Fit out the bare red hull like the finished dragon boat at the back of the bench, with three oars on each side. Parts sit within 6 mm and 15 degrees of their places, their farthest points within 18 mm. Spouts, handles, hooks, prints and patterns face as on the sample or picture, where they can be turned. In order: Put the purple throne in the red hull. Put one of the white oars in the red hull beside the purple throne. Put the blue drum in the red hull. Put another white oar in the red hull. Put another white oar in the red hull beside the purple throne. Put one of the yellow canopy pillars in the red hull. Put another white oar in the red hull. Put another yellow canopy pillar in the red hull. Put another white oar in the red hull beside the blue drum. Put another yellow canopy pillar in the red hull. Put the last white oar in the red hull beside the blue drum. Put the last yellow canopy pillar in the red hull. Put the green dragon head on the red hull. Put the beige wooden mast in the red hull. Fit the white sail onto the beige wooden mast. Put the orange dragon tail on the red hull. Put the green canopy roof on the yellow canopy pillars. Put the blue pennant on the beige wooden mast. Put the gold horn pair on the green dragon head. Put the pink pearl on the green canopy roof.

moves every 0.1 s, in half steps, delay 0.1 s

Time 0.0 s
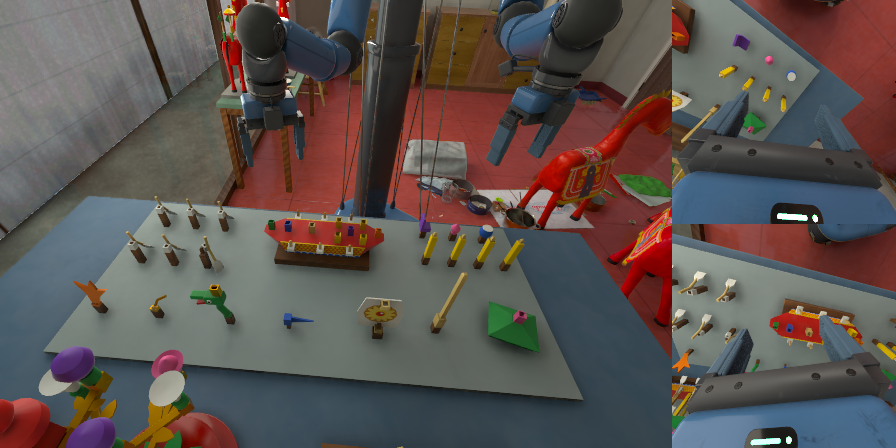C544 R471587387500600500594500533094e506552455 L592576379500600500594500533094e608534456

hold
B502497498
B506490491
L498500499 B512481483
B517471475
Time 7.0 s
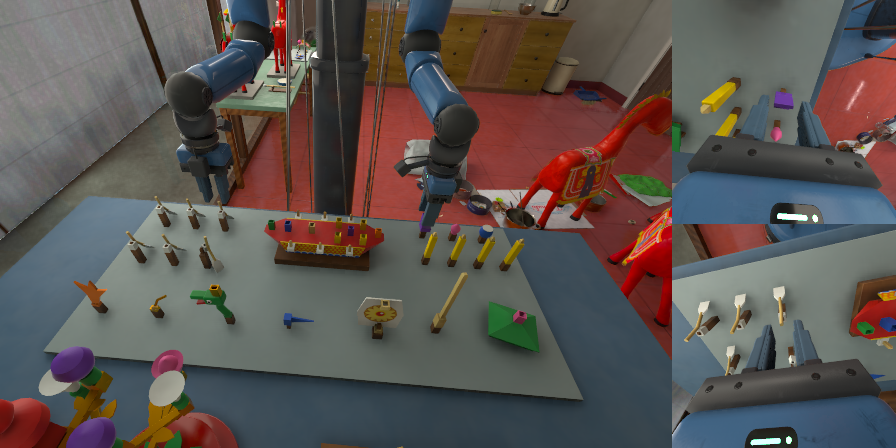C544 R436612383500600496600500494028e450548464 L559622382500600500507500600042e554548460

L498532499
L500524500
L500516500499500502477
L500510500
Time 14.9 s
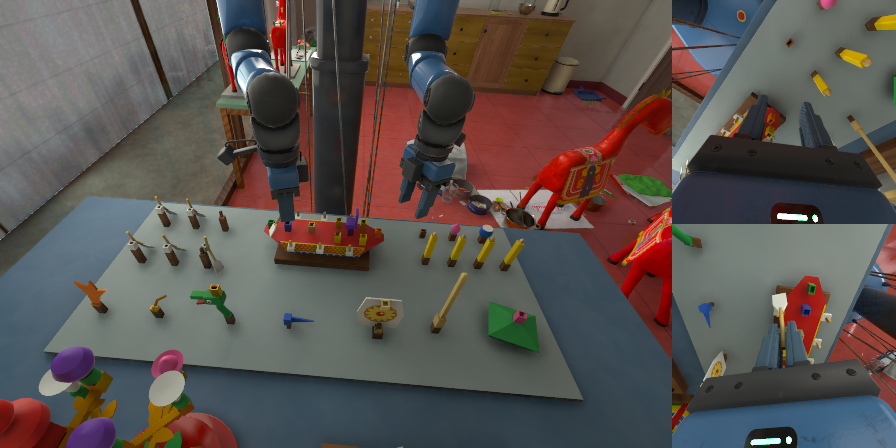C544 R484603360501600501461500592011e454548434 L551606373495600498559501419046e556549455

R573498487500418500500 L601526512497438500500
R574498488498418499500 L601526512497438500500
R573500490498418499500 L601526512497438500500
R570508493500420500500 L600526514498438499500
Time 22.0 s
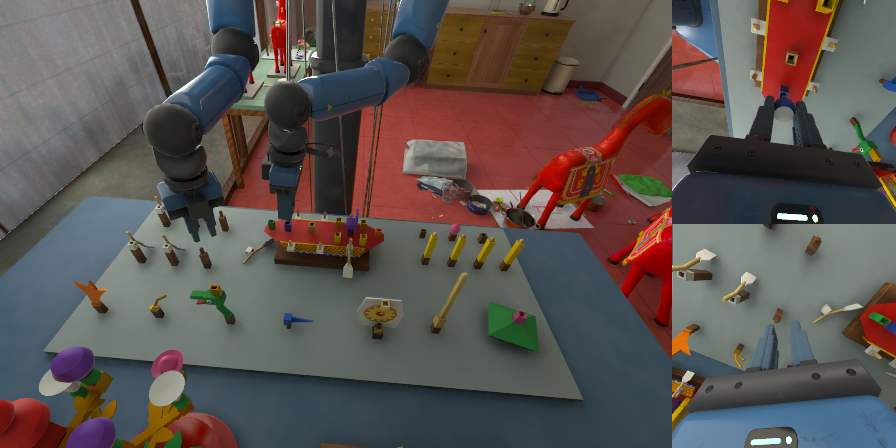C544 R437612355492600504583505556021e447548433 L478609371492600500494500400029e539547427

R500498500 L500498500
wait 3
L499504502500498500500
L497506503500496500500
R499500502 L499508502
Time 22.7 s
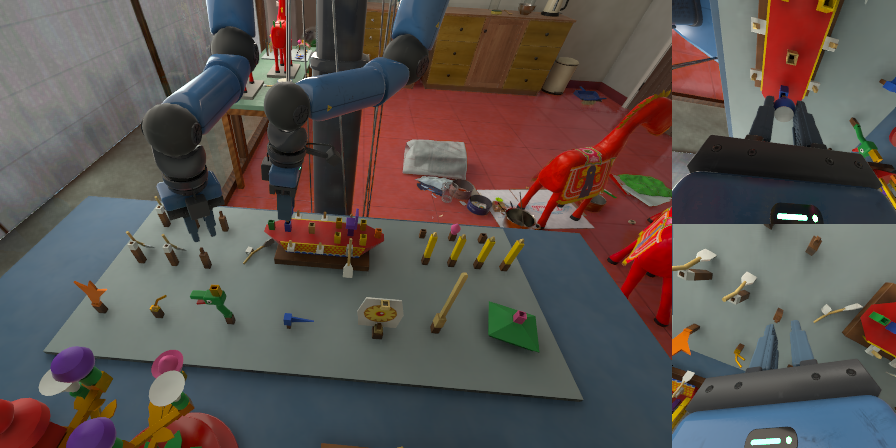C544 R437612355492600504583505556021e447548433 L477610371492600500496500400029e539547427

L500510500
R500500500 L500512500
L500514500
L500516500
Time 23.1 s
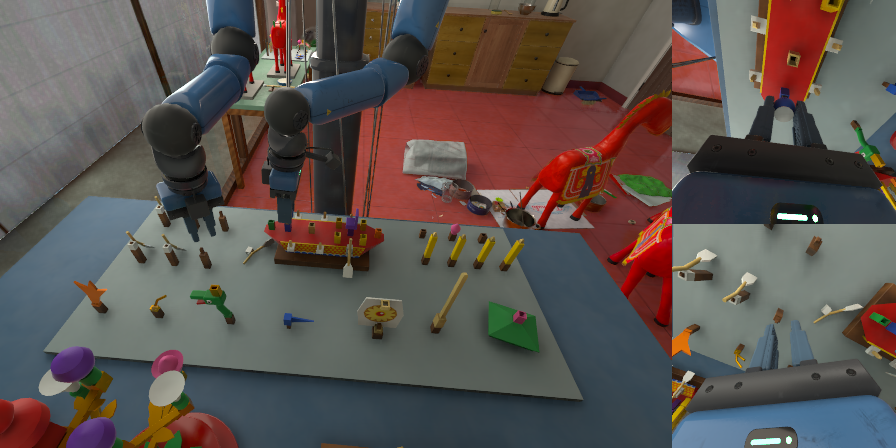C544 R437612355492600504583505556021e447548432 L477612371492600500496500400029e539547427

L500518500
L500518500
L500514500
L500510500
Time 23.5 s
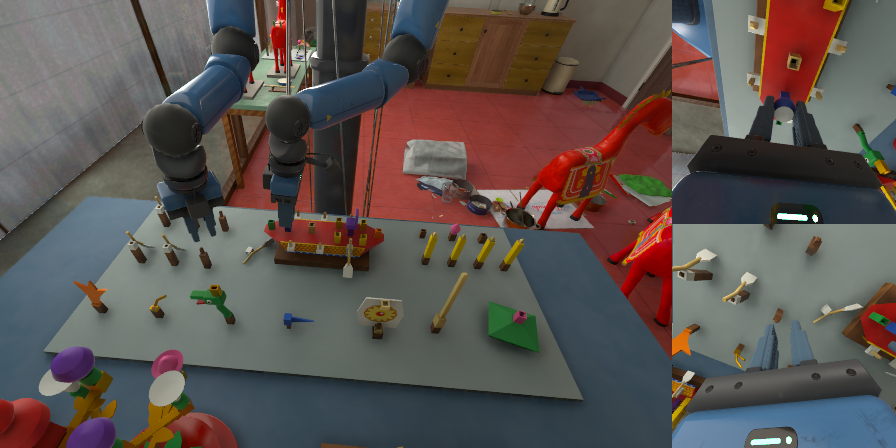C544 R437612355492600504583505556021e447548432 L477615371492600500496500400029e539546426

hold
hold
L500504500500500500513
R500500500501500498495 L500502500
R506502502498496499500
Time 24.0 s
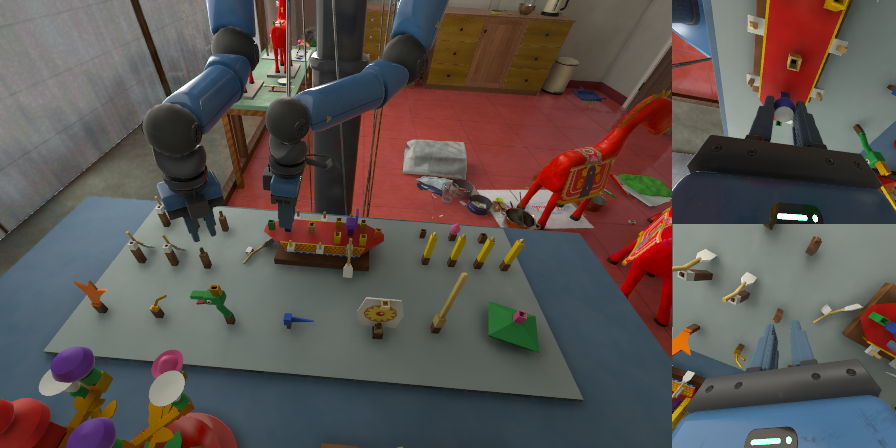C544 R437612356492600505583504556021e447548432 L477615371492600500496500400031e539546426

R512506505496490499500
R517510505489478498500 L500498500
R521510503477464499500 L499494502
R524510503466452499500 L500484503
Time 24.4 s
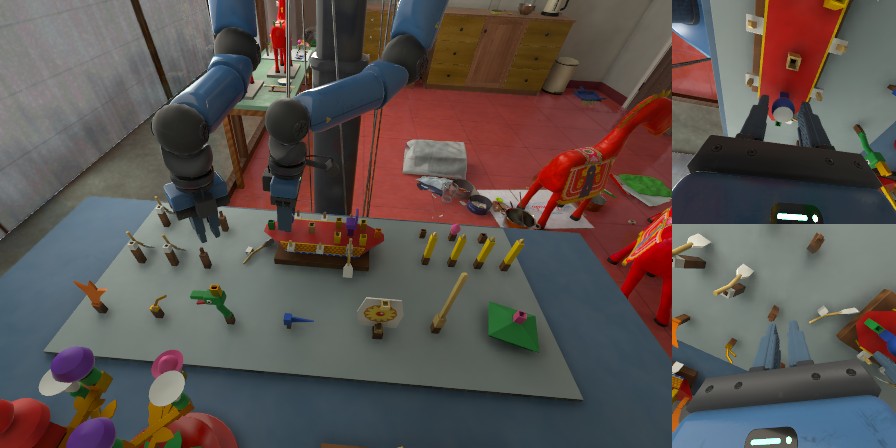C544 R440614356493600494573509568016e447549439 L477615371492600500496500400042e539546426

R527510503459444501500 L502472501
R528510501458440503500 L502462494502498501500
R530510502461438505500 L505456486507498504508
R532512507472434507500 L511454470522496511500
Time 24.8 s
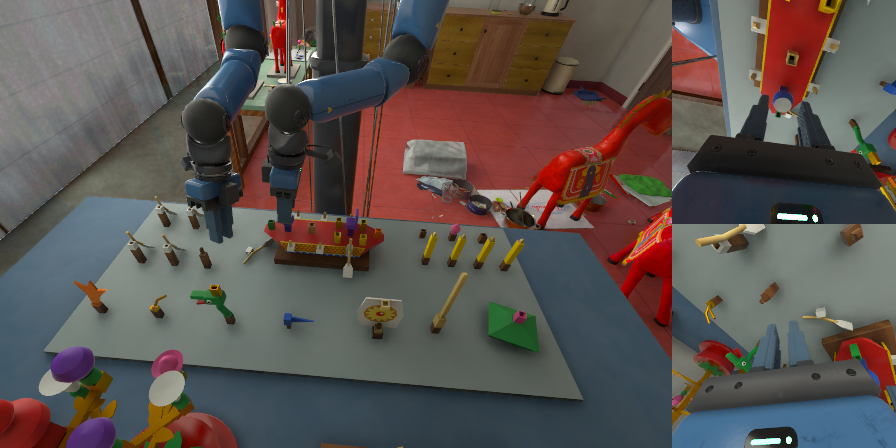C544 R447616357501593463536534587016e448549457 L478607370490599502497502400042e539546426

R533516511488430511500 L518452452537494519500
R533518513506430511500 L523450435547492525500
R532520518523432510500 L525446426553492531500
R528520519536434508500 L525446429552492532500
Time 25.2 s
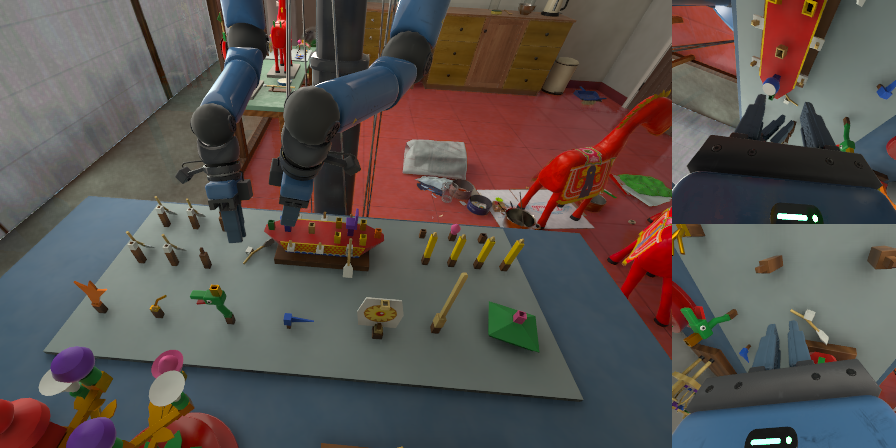C544 R454620360513594469486532594016e448549456 L482596357472590533499534406050e537540408

R526518522542438507500 L523452435544492531500
R521514524543444506500 L519464445530494524500
R519512524540450503500 L517478456519496514500
R517514520530460500500 L511496475510498506500
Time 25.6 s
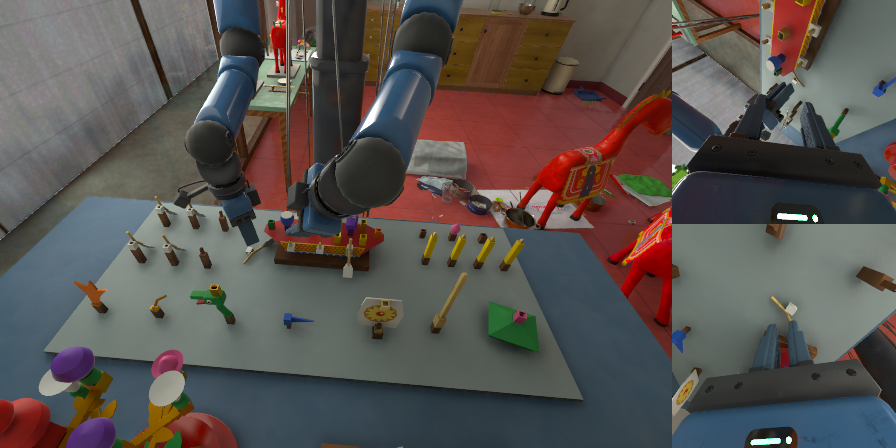C544 R459624365514599506445503584016e448549440 L487588344455572553494557418050e538529388

R514516515518470500500 L504506490
R509516508508482499500 L501508498
R505514504503494500500
R502508501
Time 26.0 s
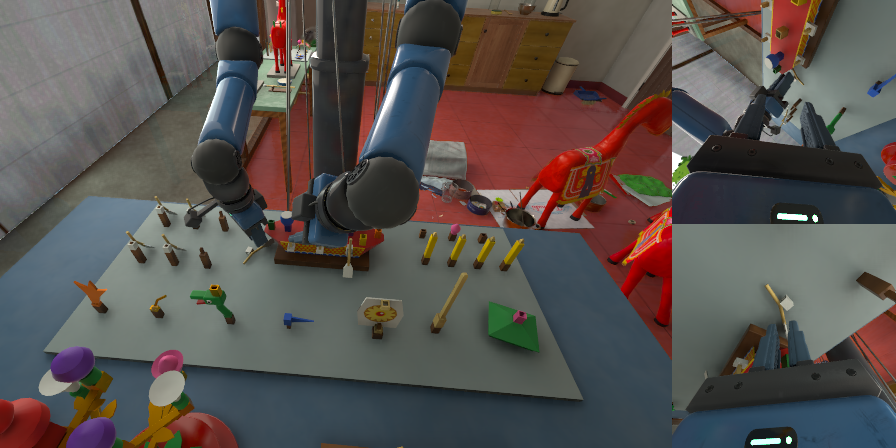C544 R461628367513598517433496575016e449548434 L487589343454571553494558418050e537527385

hold
hold
R502504501500498500500
R502510504
R502516504500498500500
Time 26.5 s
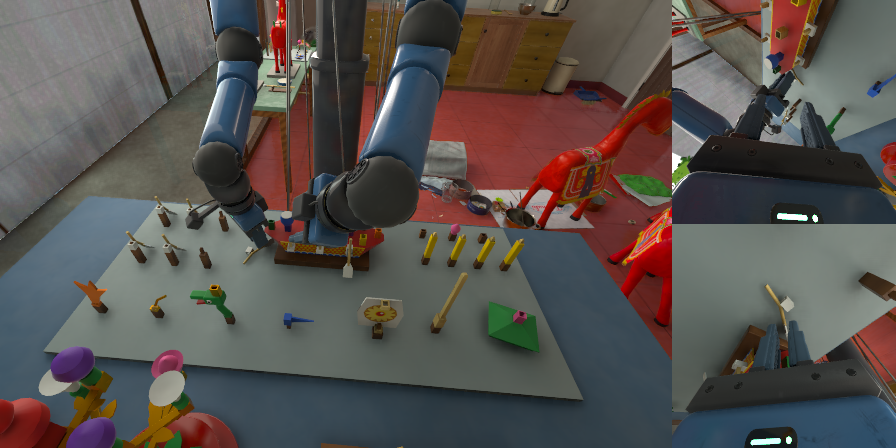C544 R461629367513598517433496574016e449548433 L487590343454571553494557418050e537527385

R503520505
R505520504
R502520504
R502516504
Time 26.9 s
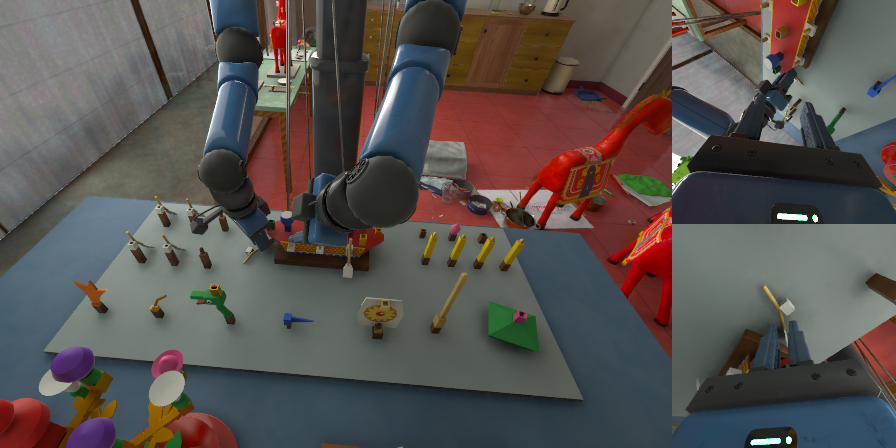C544 R462633368513598517433496574016e449548432 L487590343454571553494557418050e537527385

R502510501498500499484
R502506501
hold
hold
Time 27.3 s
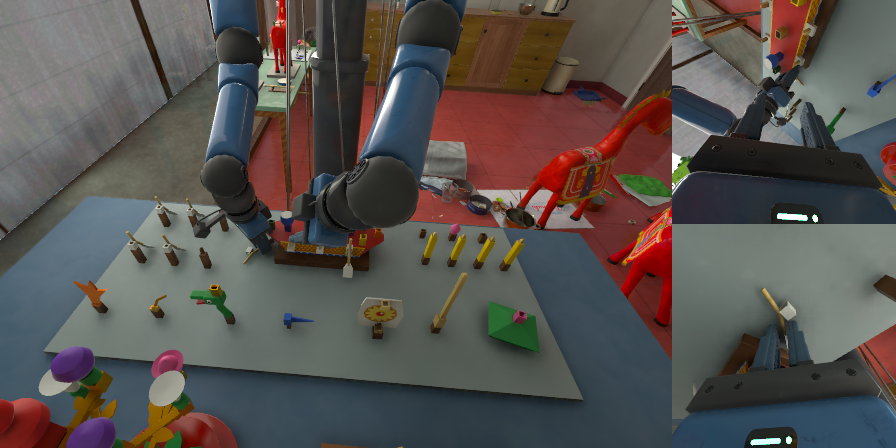C544 R462635368513598517432497574013e449548433 L487590343454571553494557418050e537527385

hold
hold
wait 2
R490496505
R485490508
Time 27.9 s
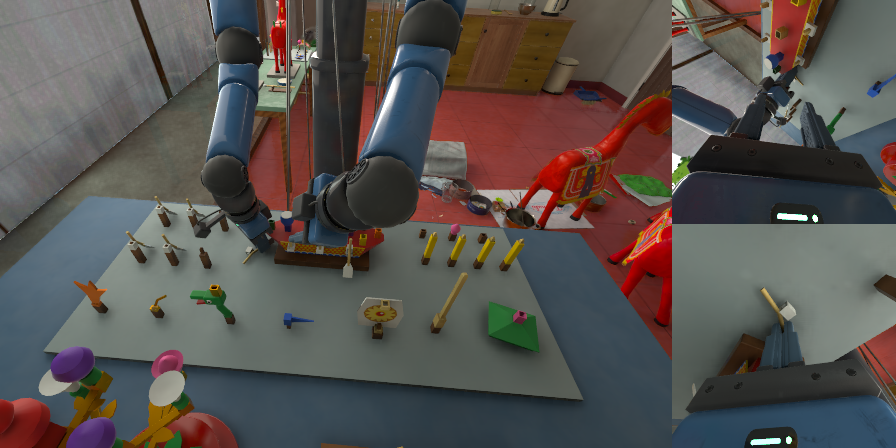C544 R462635368513598517432497574004e449548433 L487590343454571553494557418050e537527385

R483482501499498502500
R482478484496494505500
R473480461487486512500
R465482440477478520500
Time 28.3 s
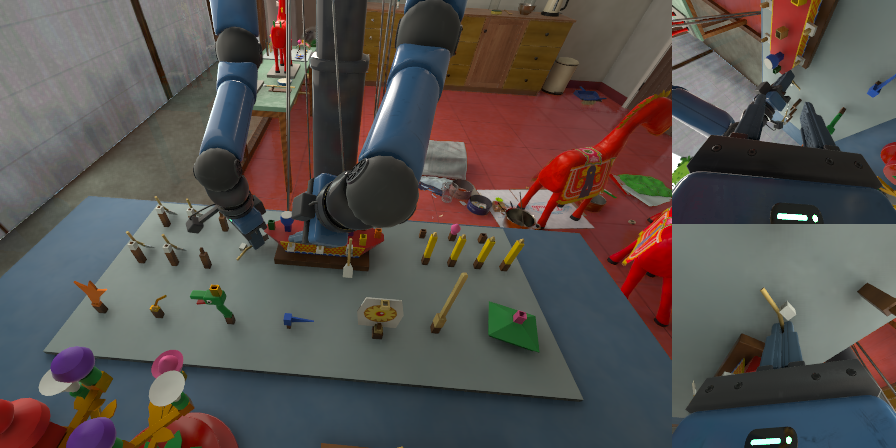C544 R458632367510598514430497571004e449548434 L487589343454571553494557418050e537527385

R460482427469470523500
R460480425462466525500
R467472441465468522500
R476462460467474516500
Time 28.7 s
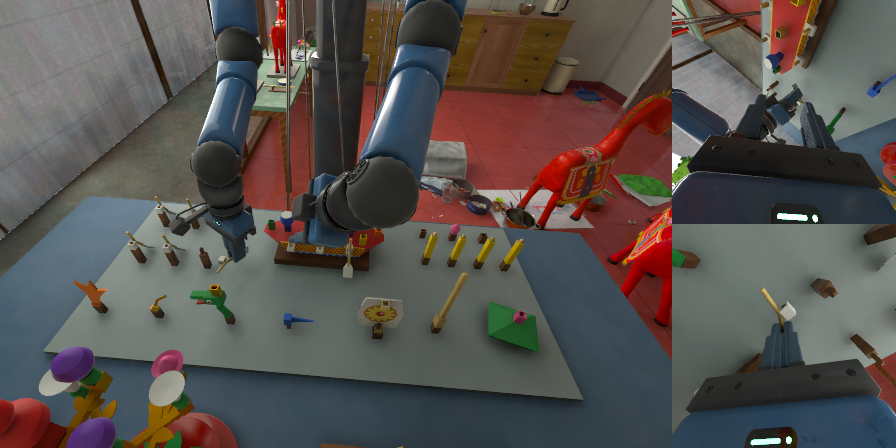C544 R449627351492599490416499554004e449548435 L487590343454571553494558418050e537527385

R489452485467474513500
R502444510464472514500
R516434530457466513500
R525430544450460512500
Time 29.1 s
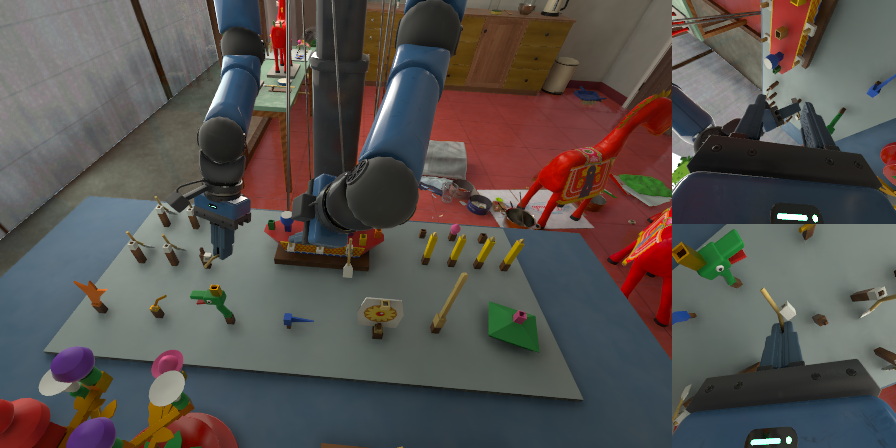C544 R448616349487592463406501535004e447549454 L487590343454571553494558418050e537527385

R529434549450462509500
R529444549456468504500 L499498502499500502478
R525458544469476502500 L493490502
R521472534482486500500 L485482505
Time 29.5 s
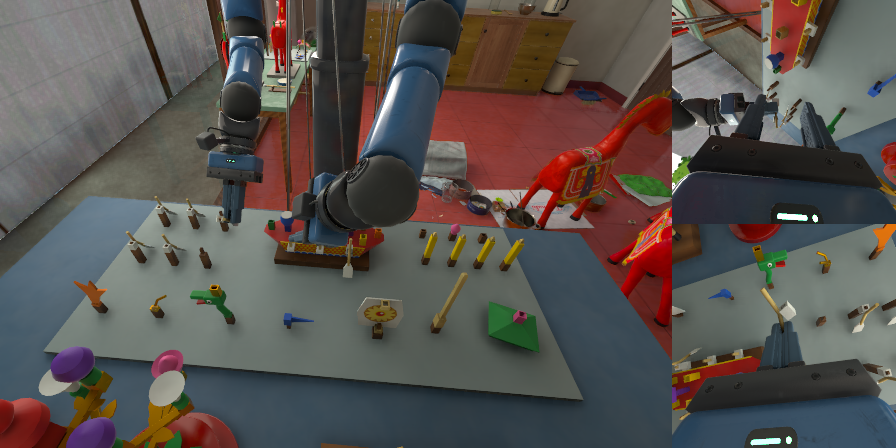C544 R454602360496573432400503509004e443545479 L487589343453571553494557418050e537527386

R514490523493494499500 L460478512503500500500
R508504512497498500500 L435478523506500500500
R502506507 L417478528
R500504503 L411482531504498501500
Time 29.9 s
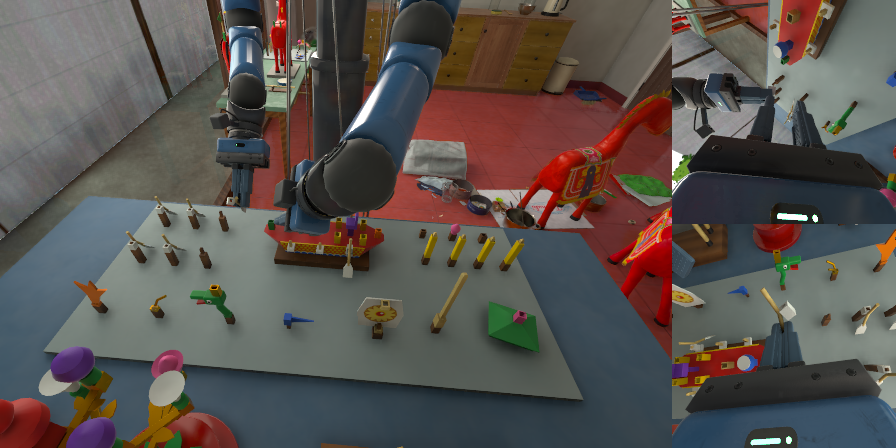C544 R456601364499569427400503504004e441543483 L477584347454570555494559419028e532527388

L421490529504498501500
L439498524503500500500
L464506514
L483512507
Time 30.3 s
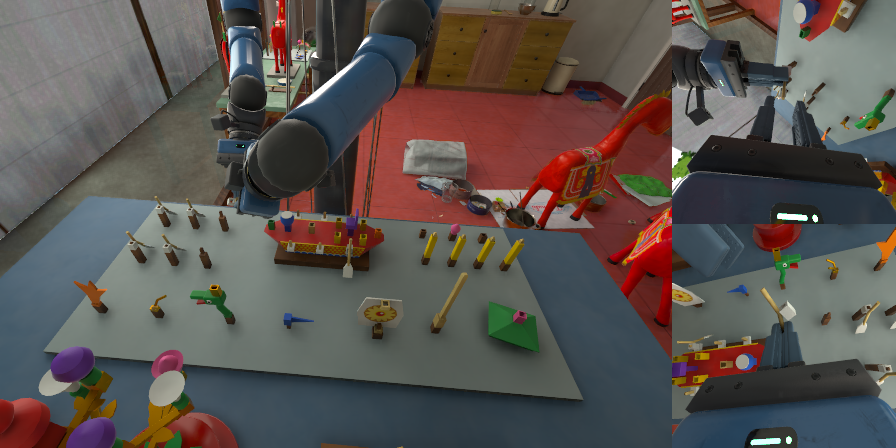C544 R456601364499569427400503504004e441543483 L461583353454569556494561421028e525525388

hold
L500502500
hold
L500500500
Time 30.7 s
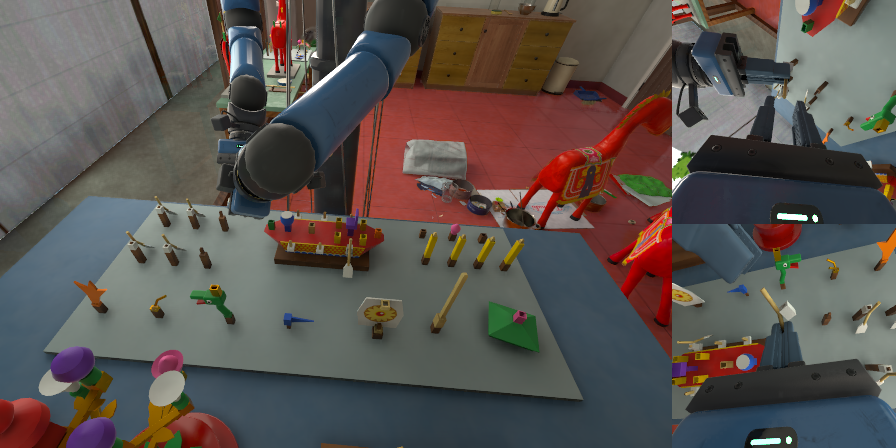C544 R456601364499569428400503504004e441543483 L460584353453569556494561421028e525524388

hold
L499502502
L496506507500498500500
L491512513498496499500
L486522519498494496500
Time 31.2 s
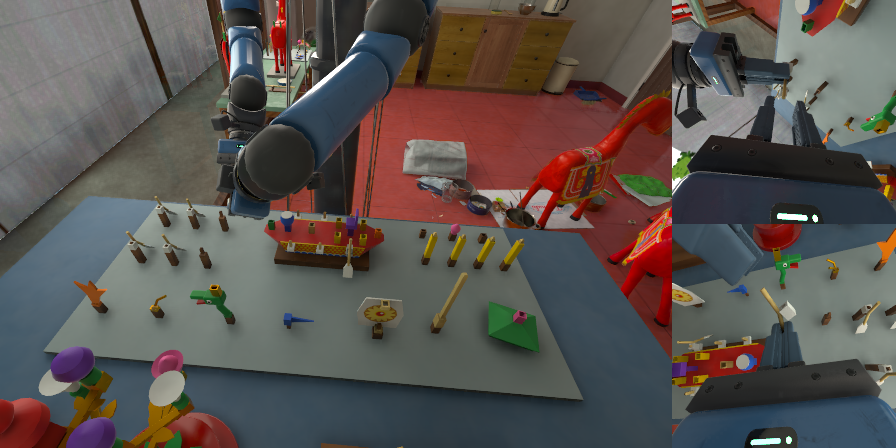C544 R456601364499569428400503504004e441543483 L459586354453569555495561421028e525526389

L482530524
L479532527
L479528524500498500500
L485522517
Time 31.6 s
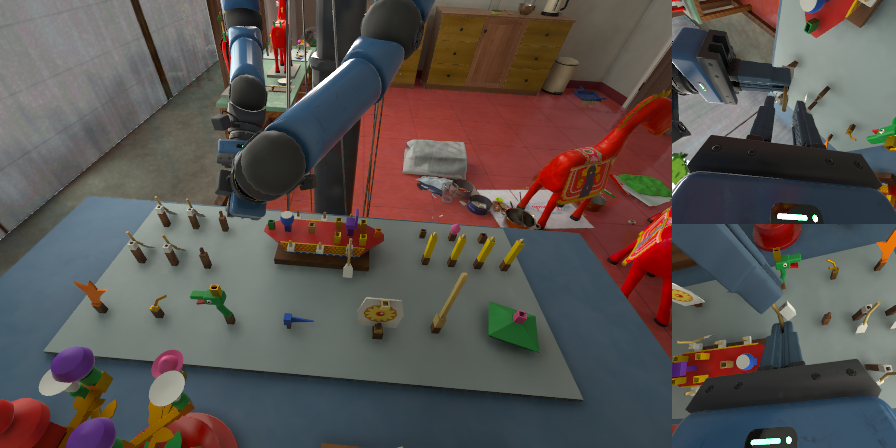C544 R456601364499569428400503504004e441543483 L455592359453570554498560420028e523527392

L491514511500500500480
L495508506
L496504502
L499502502
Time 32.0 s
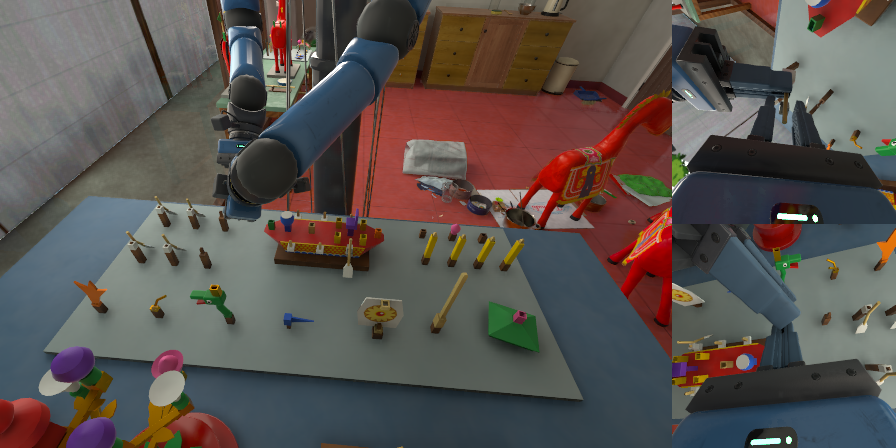C544 R456601364499569428400503504004e441543483 L453595361453570554498561420013e522526392

hold
hold
L500500500500500500496
R500498500
hold
hold
R500498500500500500512
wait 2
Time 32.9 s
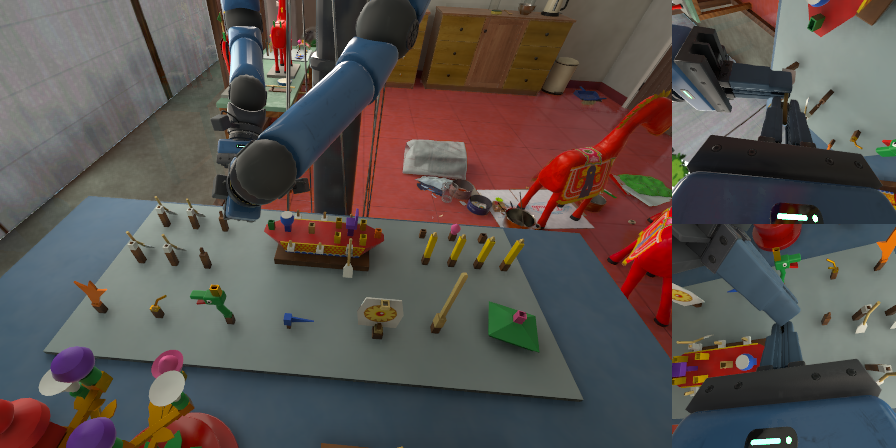C544 R456601364499569428400503504004e441543483 L453595361453570554498561421012e522526392

hold
hold
hold
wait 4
R502496504
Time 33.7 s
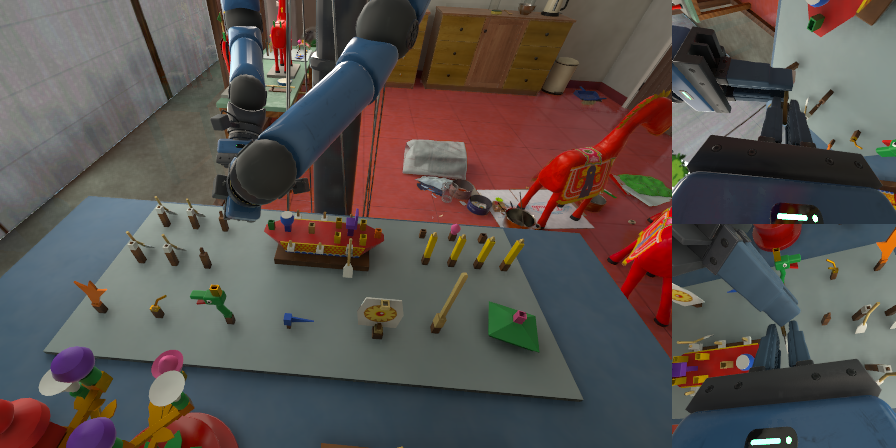C544 R456601364499569428400503504016e441543483 L453595361453570554498561420012e522526392

R501490511
R500482518
R500472530
R501464538
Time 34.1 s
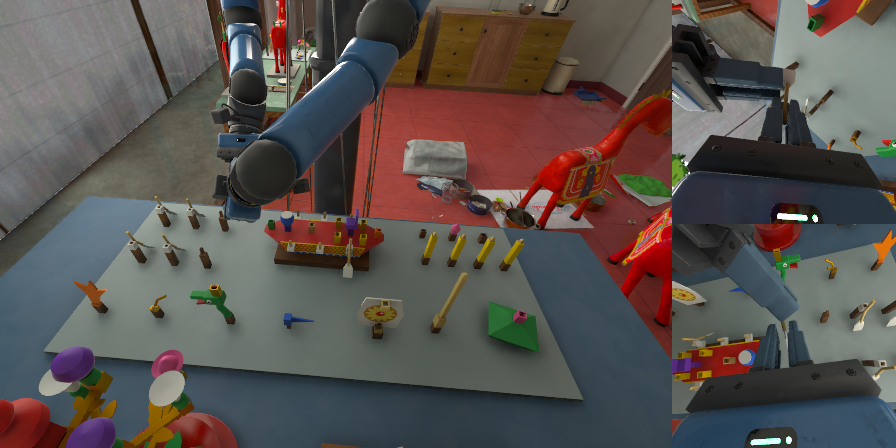C544 R456597368499569428400503504016e439541487 L453595361453570554498561420012e522526392

R501460541
R501460541
R498464538
R499470531
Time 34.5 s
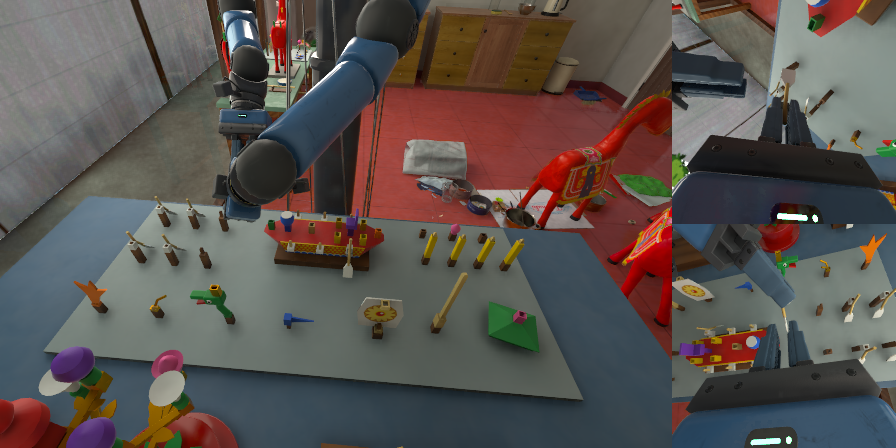C544 R456588377499569428400503504016e434536496 L453595361453570554498561420012e522526392

R501478523
R501488514
hold
R500498500
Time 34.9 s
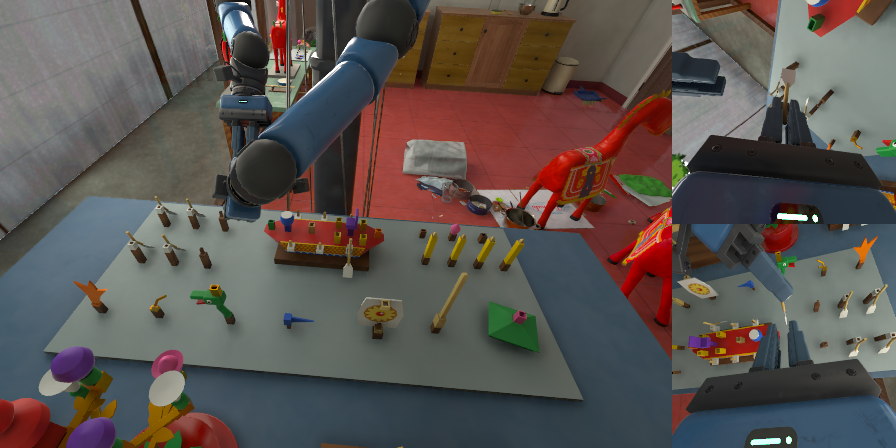C544 R456585381499569428400503504016e431534498 L453595361453570554498561420012e522526392

hold
hold
R490506499501506498512 L503494503
R477512501504514498500 L509488502498502499500
R466516502510534498500 L521490500495510496500
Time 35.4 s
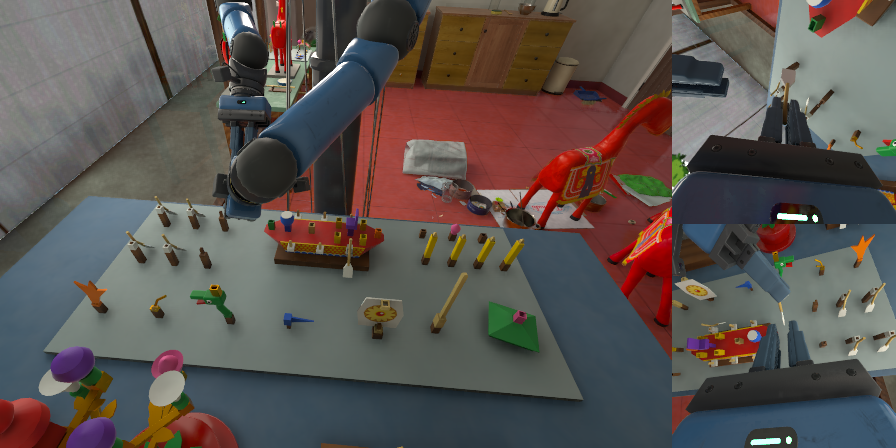C544 R454587381496570429401503509016e433535498 L454594361453570554498560420012e523528393

R459518504515558498500 L537496501492522493500
R454520504518576495500 L550504501487538491500
R454522507519584490500 L557508499481552488500
R457522510520588486500 L559512499477560487500
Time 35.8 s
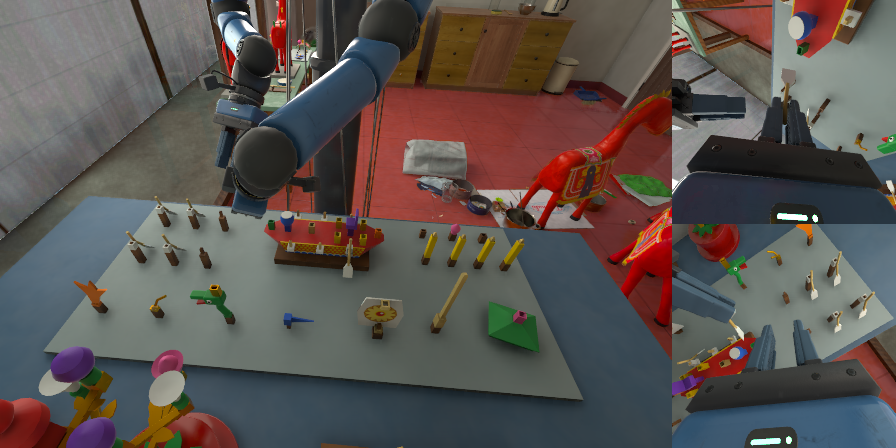C544 R445591382467579448419504558028e433541486 L464594362473578556480553417012e522527393

R461520511519590485500 L561512498474564490500
R464518514516590482500 L564514497473568492500
R467520513511588478500 L562514496470568495500
R469520510507588477500 L558516495470566500500
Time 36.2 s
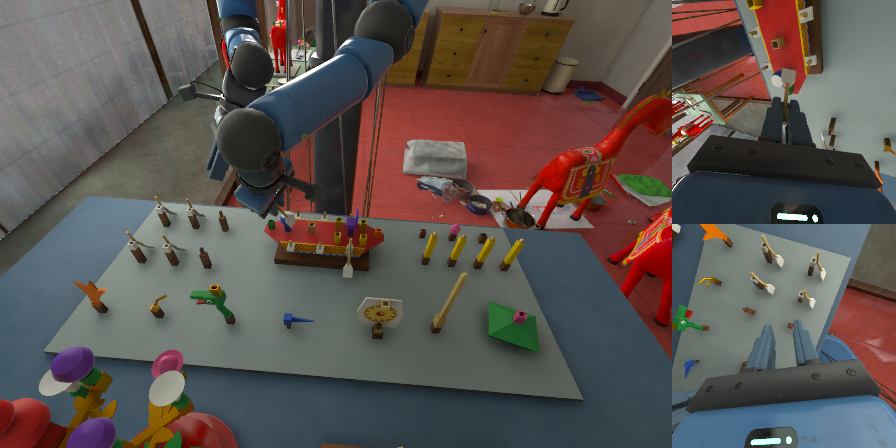C544 R436596384457589485473503596028e443547471 L477597360503590544443538427012e522531398

R471518509504588477500 L556518494472566505500
R472518507501588477500 L552522492474566509500
R475518504496588478500 L549524493474566512500
R475518502492586479500 L543528493475564516500
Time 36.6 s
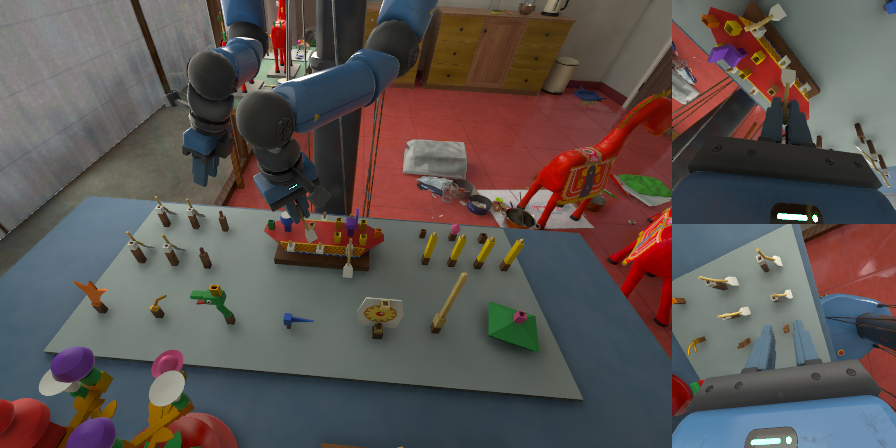C544 R430600386473596510540502592028e448549460 L489602359513597520412520458012e530540410

R475518502487586481500 L537532495478562518500
R473518500483586483500 L528534495481556518500
R473520497481586486500 L521536497485548517500
R473520495481586488500 L513536498492534512500
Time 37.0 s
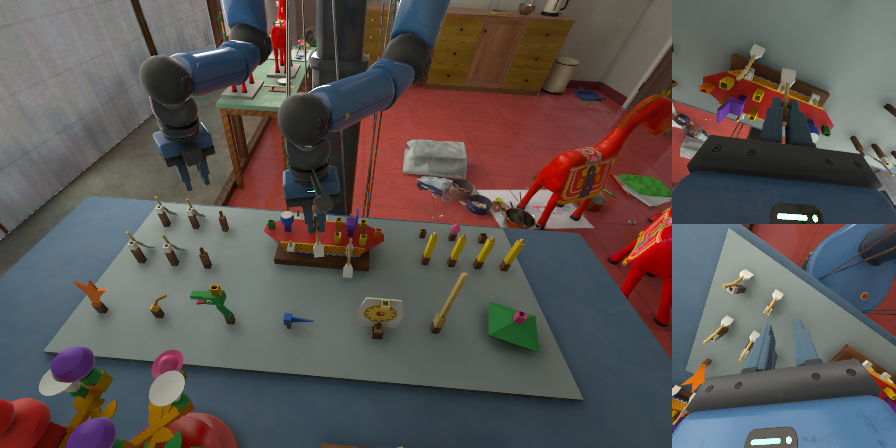C544 R424605386494599509588501548028e450549457 L496609358504600502400504497012e540546421

R473520495481582491500 L506534500496520507500
R471522493483568495500 L501528498499510504500
R473524495487550499500 L501518498
R483524498492528501500
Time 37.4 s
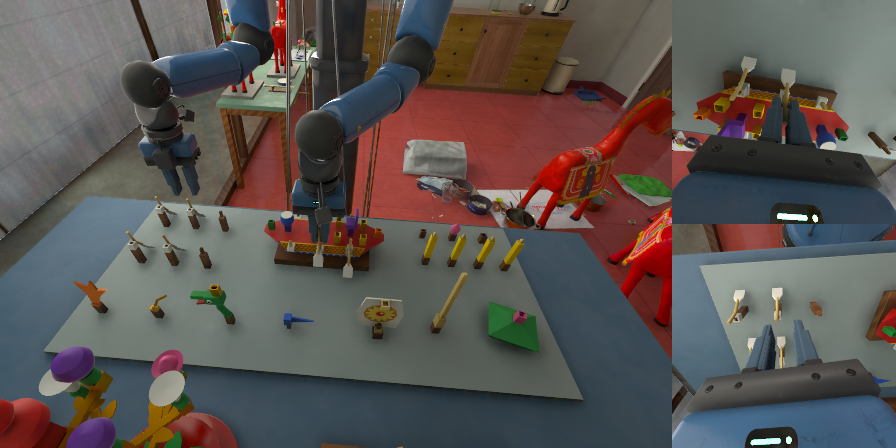C544 R418610384501600498600499498028e452549458 L496616357501600500400501507012e541546422

R492520501496510502500
R496510502
hold
hold
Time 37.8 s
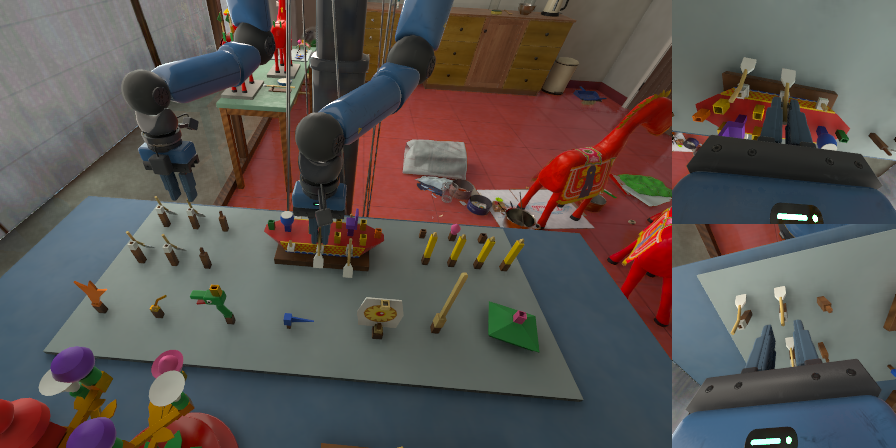C544 R417612385500600496600500493028e452549459 L496616357501600500400501507012e541546422

R498508499 L500502500
R498518499 L498504499
R500526497 L498508499
R501534498502500501500 L500510500
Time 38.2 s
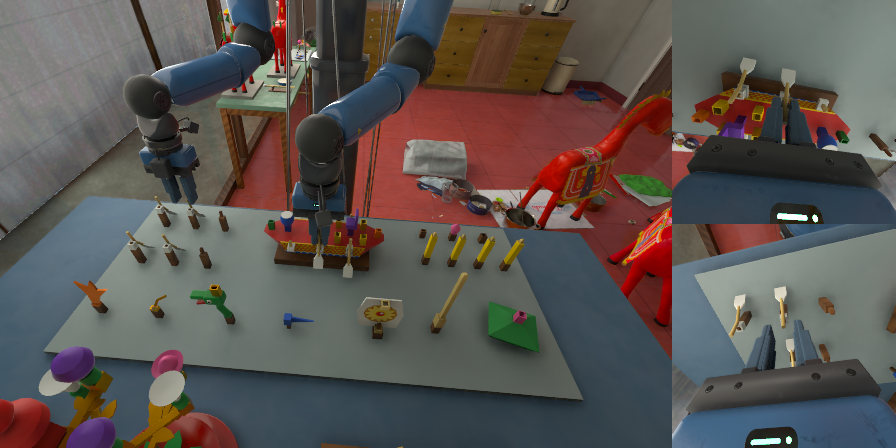C544 R417616384500600496600500493028e452549458 L496617357501600500400501507012e541546422

R500536500 L500510500
R499534502 L500508500
R500526500
R502516501498500499479
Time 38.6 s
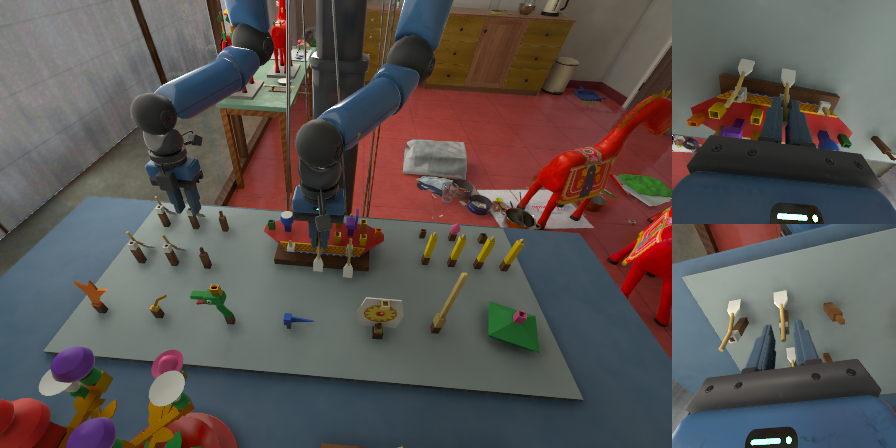C544 R417623384499600497600501493028e451549457 L496618357501600500400501507012e541546422

R502510501
hold
R500502500
R500500500
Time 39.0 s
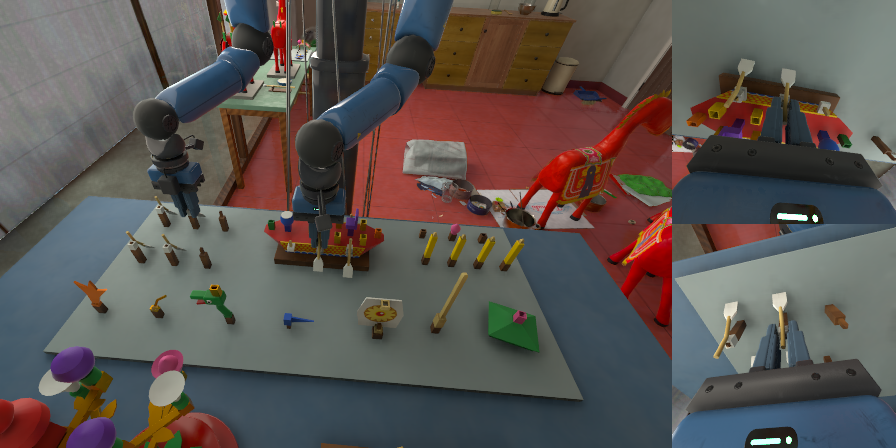C544 R417625384500600496600500493011e451549457 L496618357501600500400501507012e541546422

hold
L500500500
hold
R500500500500500500504
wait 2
L500502500
L500508500
L500512500
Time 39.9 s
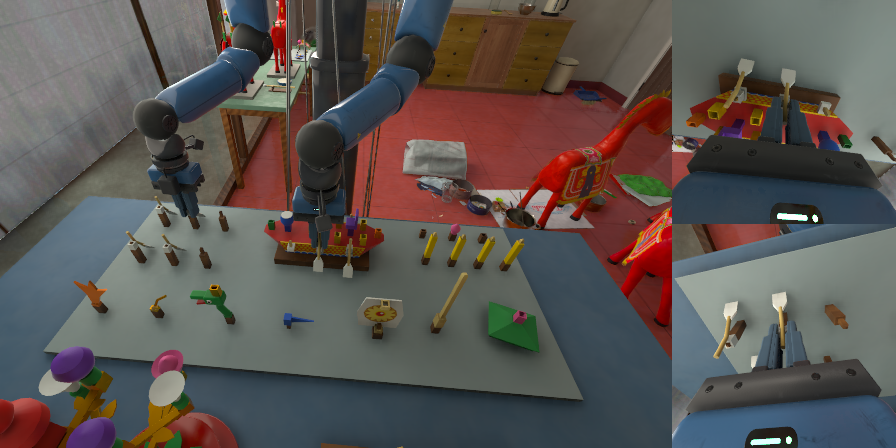C544 R417625384500600496600500493011e451549457 L496619357501600500400501507012e541546422

L500514500
L500514500
L500512500
hold
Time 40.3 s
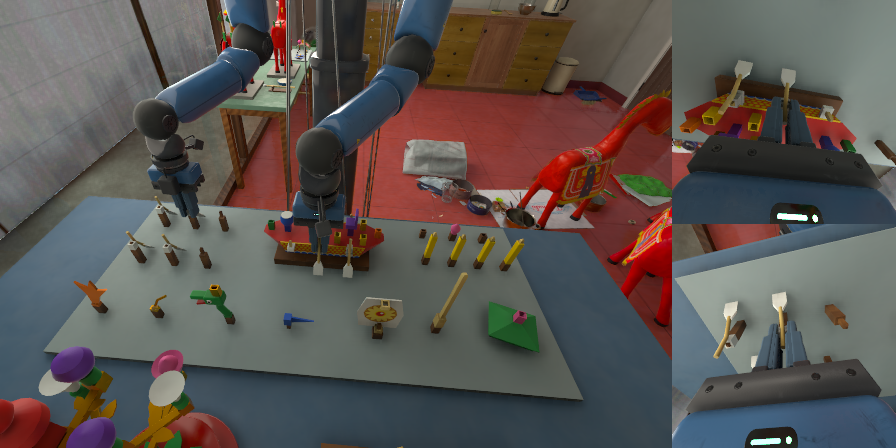C544 R417625384500600496600500493011e451549457 L496622357501600500400501507012e540546421

hold
L502504501501500498513
hold
R500492500 L502502501
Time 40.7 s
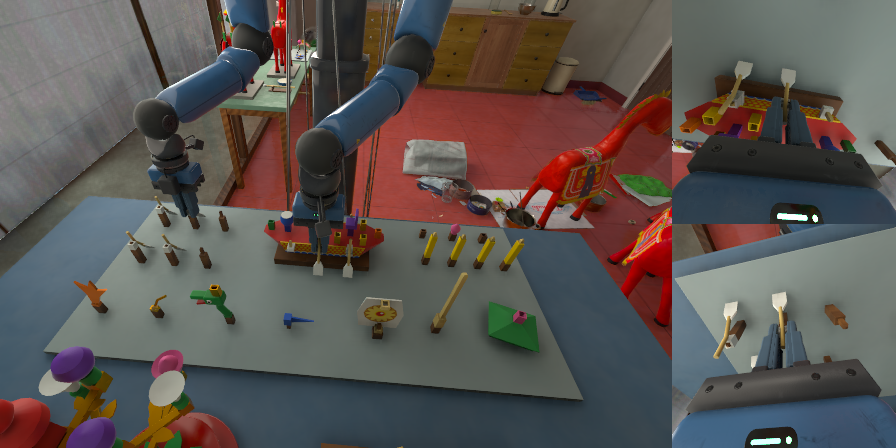C544 R417625384500600496600500493011e451549457 L496622357501600500400501507012e540546421

R500484500
R500472500
R500462500 L500498500
R506464500 L500484500
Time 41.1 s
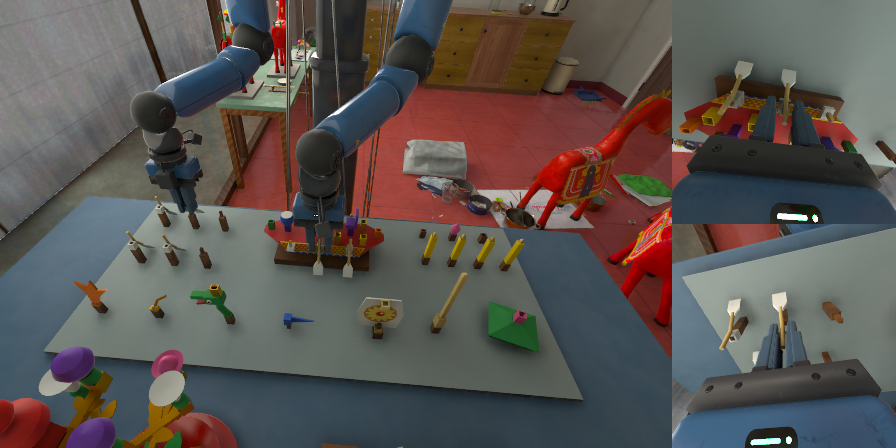C544 R417619384500600496600500493011e451549458 L496622357501600501400501507025e540546421

R513472501 L499472502
R530480500 L500460503
R548484497 L502450501
R565490499502500501500 L504444498500494500500
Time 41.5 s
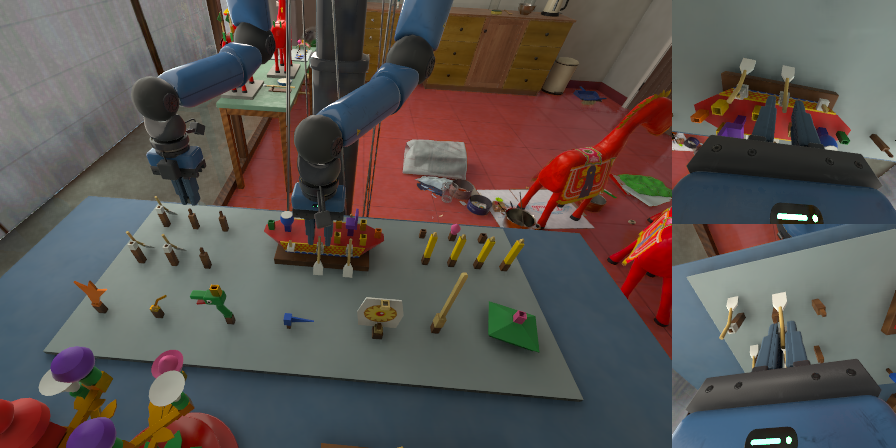C544 R423614384499600496600500493011e452549461 L496614358501600500400501507025e541546422

R575494500 L508444499502484501505
R581496496501500498500 L524452503504462501500
R581498496 L539462505504438501500
R581498496 L546474506504422501500
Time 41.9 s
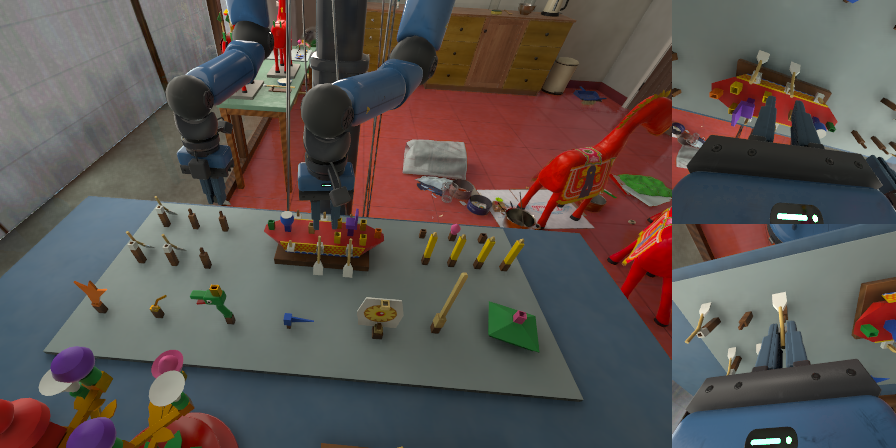C544 R440613383499600497600501493011e449548464 L501603358500600502402500478030e544547424

R582498498 L551482505506414502500
R582498498501500498500 L554490505506412502500
R581498496 L554496505506412502500
R579498498 L554500505505410504500
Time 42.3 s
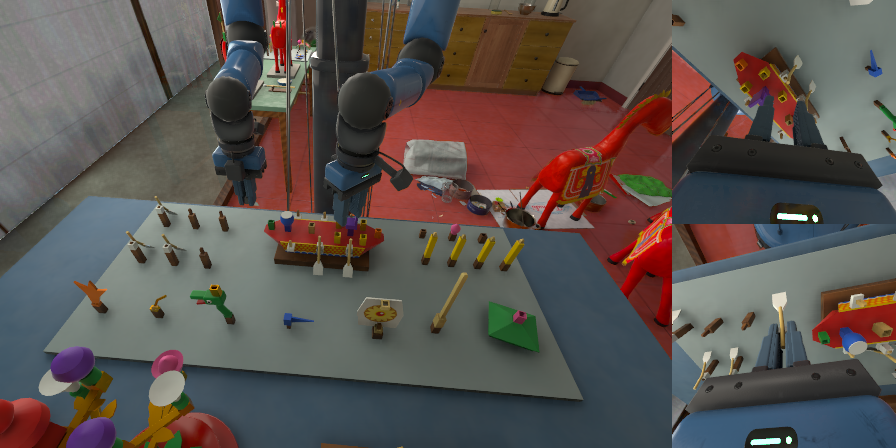C544 R458613383499600498600501493011e446549463 L513600359495600505436500423030e549548429

R581498496 L553502504502410504500
R581498496501500498500 L554504502502412504500
R581498496503500497500 L555506504500412506500
R581496496 L554506502500410506500
